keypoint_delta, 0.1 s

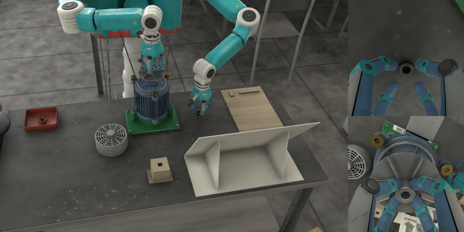R -54 844 1154, 0 100 0, 98 0 -19, 21, tips 0 -18 123, 17 0 123, 0 17 123, -18 0 123. L 152 1089 1204, 0 100 1, -98 0 -21, 37, tips 0 25 123, 25 0 123, 0 -25 123, -25 0 123. Base. Camera 1118, 2 69 73, 100 -4 0

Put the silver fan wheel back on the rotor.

R500505501516501497486501502t500507497i492500497m502488494r509501496 L499514500496499499505499501t500501500i500500500m500500500r500500500
